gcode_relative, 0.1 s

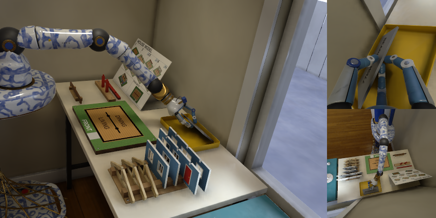R 782 -294 38, 57 -58 -58, -72 -2 -69, 14, tips 0 -17 146, 11 9 146, -11 8 145. Base. Camera -37 -1329 764, 47 75 -46, 87 -47 13

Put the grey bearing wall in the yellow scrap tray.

G91 G1 X-3.3 Y-0.1 Z-4.7 A0.0 B0.0 C0.0 S24.1
